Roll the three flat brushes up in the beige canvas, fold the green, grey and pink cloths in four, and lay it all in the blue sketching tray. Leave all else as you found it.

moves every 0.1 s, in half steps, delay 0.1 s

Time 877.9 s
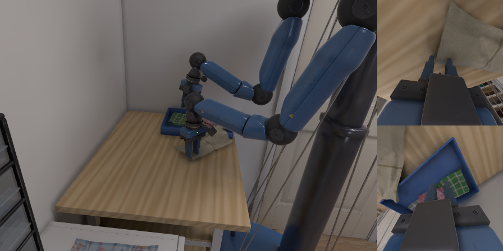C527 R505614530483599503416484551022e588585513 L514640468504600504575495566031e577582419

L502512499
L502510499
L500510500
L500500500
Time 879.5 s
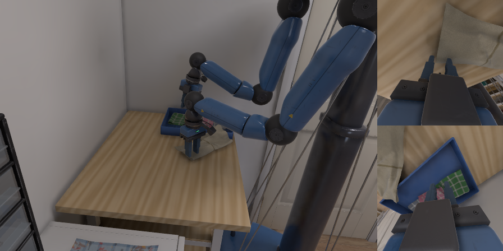C527 R505614530483599503416484551022e588585513 L514638467503600504579495561031e577582419

L499500498498518501500
L499500498501522502500
L501500498501526502500
L501500498501528502500
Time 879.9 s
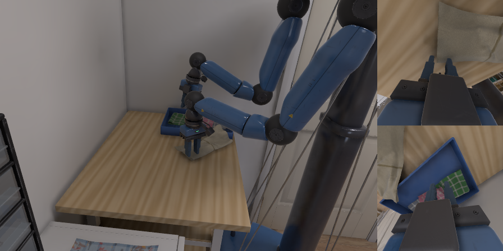C527 R505614530483599503416484551022e588585513 L514638467503600503586496550031e577582419

L500500500501530502500
L500500500501532502500
L499498498501532502500
L501500498499534504500
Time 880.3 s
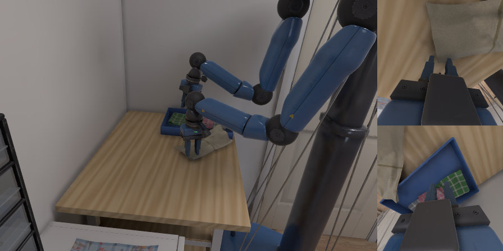C527 R505614530483599503416484551022e588585513 L514639467502600503596497529031e578582419

L501500498499536504500
L499500498501536502500
L499500498501536502500
L500500500499538502500
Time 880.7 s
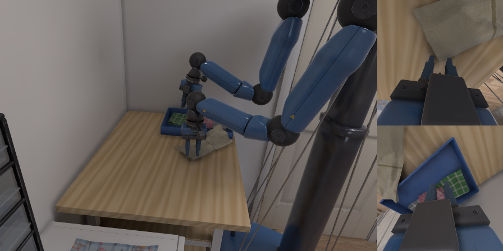C527 R505614530483599503416484551022e588585513 L514639466500600502600499502031e579582418

L500500500499538504500
L499500498501536504500
L501500498501536502500
L502500499501534502500
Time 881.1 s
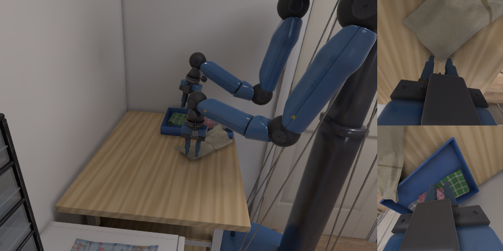C527 R505614530483599503416484551022e588585513 L514639466499600502596502474031e579582418

L500500500501534502500
L500500500501532502500
L499498498499530502500
L499498498499528502500
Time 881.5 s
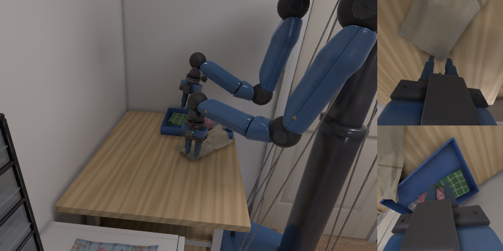C527 R505614530483599503416484551022e588585513 L514639466498600503586503450031e580582418

L500500500501526502500
L500500500501522502500
L500500500501520502500
L500500500501516502500
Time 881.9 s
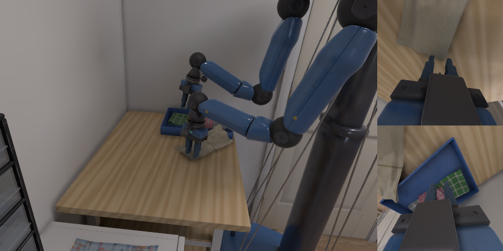C527 R505614530483599503416484551022e588585513 L514639466497600503575504434031e580583417

L502500499500512500500
L502500499500510500500
hold
L500500500500502500500
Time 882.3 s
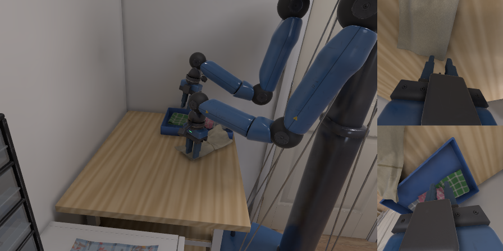C527 R505614530483599503416484551022e588585513 L514639466497600504567505426031e581583417

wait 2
L500500500
L502504499
L502510499
L502512499
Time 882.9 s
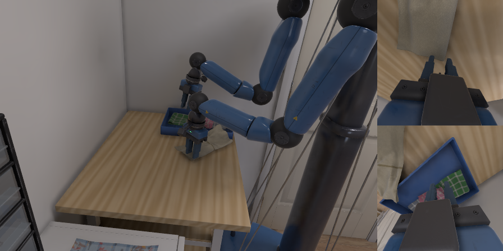C527 R505614530483599503416484551022e588585513 L514639466497600504566505425031e581583417

L500510500
L500510500
L500510500
L500508500
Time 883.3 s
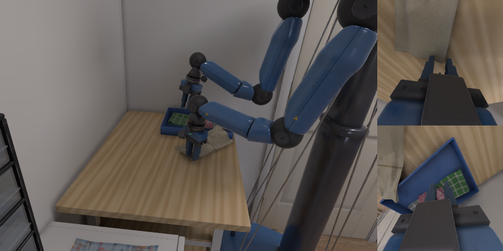C527 R505614530483599503416484551022e588585513 L514642466497600504566505425031e581583417

L502508499
L502508499
L500508500
L500504500
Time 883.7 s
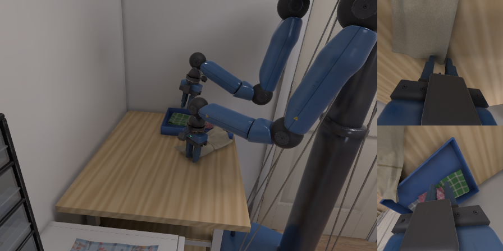C527 R505614530483599503416484551022e588585513 L514644466497600504566505425031e581583417

L500502500
hold
hold
hold
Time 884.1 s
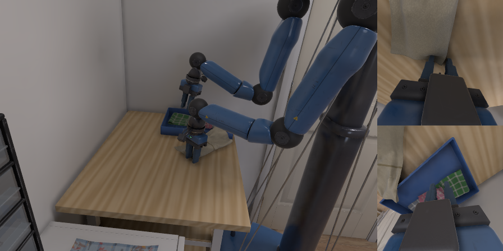C527 R505614530483599503416484551022e588585513 L514645466497600504566505425031e581583417

L500500500
L500502500
hold
L500502500
hold
L500504500500500500496
hold
L498504501500500500494
hold
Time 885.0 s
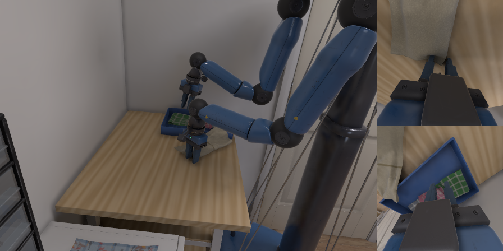C527 R506614530483599503416484551022e588585513 L514645466497600504566505425031e581583417

L499504502
L499502502500500500497
hold
hold
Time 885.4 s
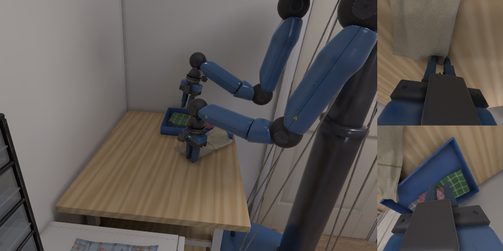C527 R506614530483599503416484551022e588585513 L514645466497600504566505425022e580583417

L502504499500500500497
L500502500
L500502500500500500497
L500504500
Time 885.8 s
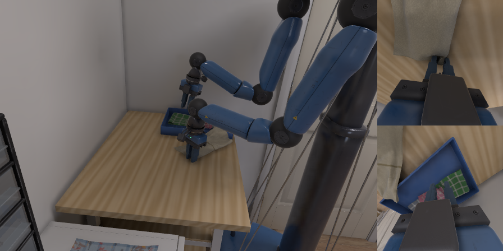C527 R505614530483599503416484551022e588585513 L514645466496600504566505425019e580583417

L500504500498500501496
hold
L500504500500500500497
L498504501
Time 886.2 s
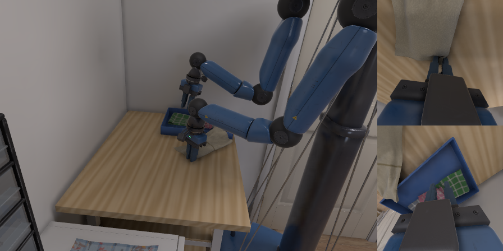C527 R506614530483599503416484551022e588585513 L513645467496600504566505425013e580583418

L498504501499500498497
hold
L501506502500500500497
L499504502
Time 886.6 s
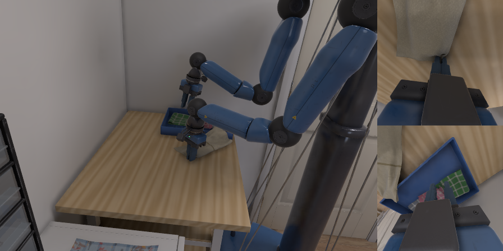C527 R506614530483599503416484551022e588585513 L513645467496600504566505425005e580582418

hold
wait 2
L500504500498500501504
L500502500
hold
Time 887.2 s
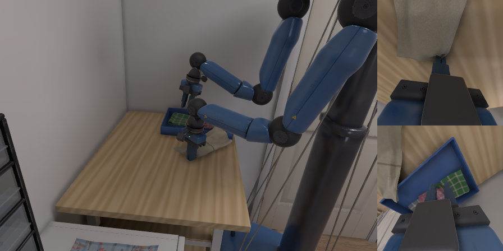C527 R506614530483599503416484551022e588585513 L513645467496600504566506425002e580582418

hold
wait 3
L500500500
L500494500501500498500
L499492498
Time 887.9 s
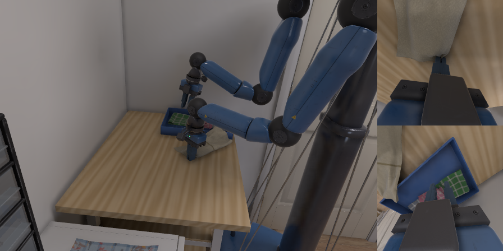C527 R505614530483599503416484551022e588585513 L513645467496600504566505425002e580582418

L499492496
L498494494
L496496493
L491498490500498500500
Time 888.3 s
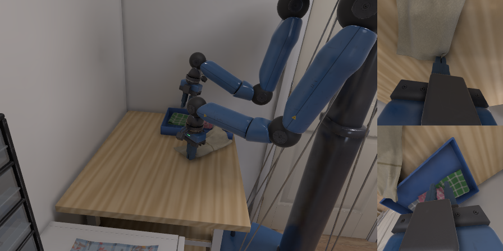C527 R505614530483599503416484551022e588585513 L513643466497600504566505425002e580582418

L488498487500496500500
L485500483500496500500
L485500481500496500500
L485500481500496500500
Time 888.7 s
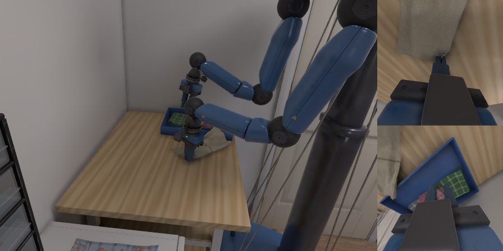C527 R505614530483599503416484551022e588585513 L510643463497600504568505427002e579582417

L485500481500496500500
L487500481500496500500
L489498480500494500500
L491500480498494501500
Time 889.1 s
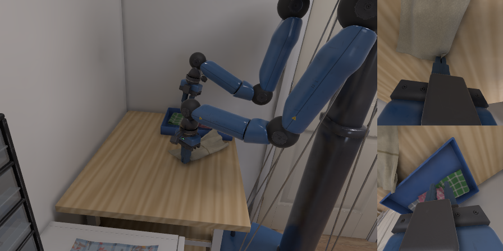C527 R505614530483599503416484551022e588585513 L507643459497600505571505429002e578582416

L492500479498494501500
L493500475500494500500
L493500473500494500500
L493500473500492500500
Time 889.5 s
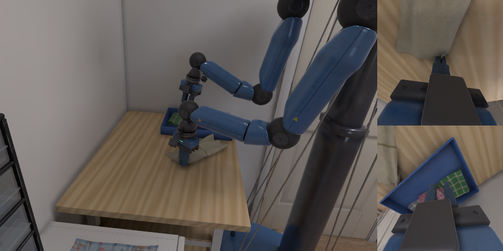C527 R505614530483599503416484551022e588585513 L505643454497600504574505433002e578582415

L491498475500492500500
L493498475500492500500
L493500475498492501500
L494500479498494501500
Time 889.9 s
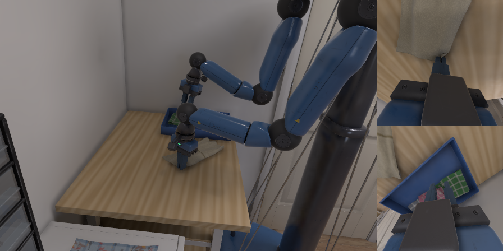C527 R505614530483599503416484551022e588585513 L503643448497600504578505437002e578583413

L495500483500494500500
L499500488
L500500492500498500500
hold
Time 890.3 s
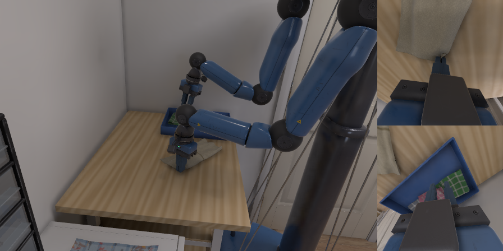C527 R505614530483599503416484551022e588585513 L503643445496600504580505440002e578583412

hold
hold
L498500494500498500500
L497500488
L498500484500498500500
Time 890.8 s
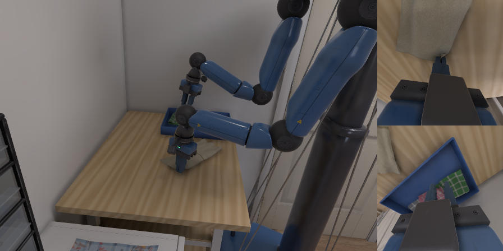C527 R505614530483599503416484551022e588585513 L502643444496600503581505441002e578583412

L497498482500498500500
L497498480500496500500
L496500476
L495500474500496500500
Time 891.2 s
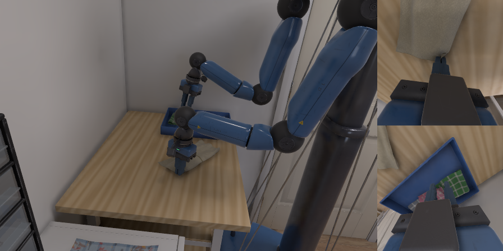C527 R505614530483599503416484551022e588585513 L502643440497600503582505443002e579583411

L495500474500496500500
L497500474498496501500
L497500474498496501500
L497498474
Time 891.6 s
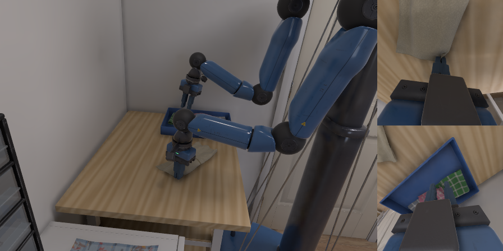C527 R505614530483599503416484551022e588585513 L501643434496600503583505445002e579583409

L498498476500498500500
L498500476500496500500
L498500476
L500500475500498500500
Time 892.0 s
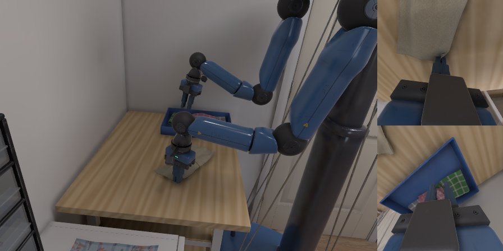C527 R505614530483599503416484551022e588585513 L500643428496600503585505447002e580584408

L499500473500498500500
L499500471500498500500
L499500471500496500500
L499502473
